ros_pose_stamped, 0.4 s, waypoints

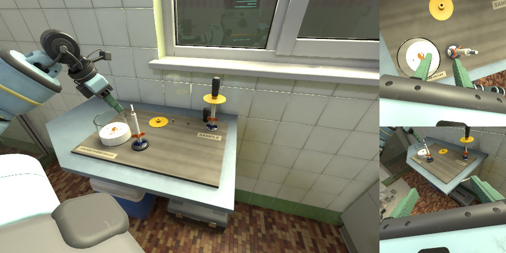R 433 -57 288, 22 89 -39, 98 -21 5, 110. L 412 568 178, 39 -3 -92, -6 -100 1, 44. Base. Camera 214 58 433, 62 54 -58, 66 -75 0
right_pose: {position: {x: 0.4333, y: -0.0567, z: 0.2883}, orientation: {x: -0.643, y: -0.533, z: -0.441, w: 0.330}}
right_gripper: {position: 0.1100}
left_pose: {position: {x: 0.4123, y: 0.5680, z: 0.1784}, orientation: {x: 0.979, y: -0.027, z: 0.201, w: 0.010}}
left_gripper: {position: 0.0440}
base: {forward: 0.0000, left: 0.0000, turn_left: 0.000}

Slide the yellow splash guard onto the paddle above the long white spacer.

right_pose: {position: {x: 0.4337, y: -0.0568, z: 0.2882}, orientation: {x: -0.643, y: -0.533, z: -0.440, w: 0.330}}
left_pose: {position: {x: 0.5516, y: 0.5919, z: 0.1012}, orientation: {x: 0.976, y: -0.094, z: 0.197, w: 0.021}}
base: {forward: -0.0001, left: 0.0002, turn_left: 0.000}
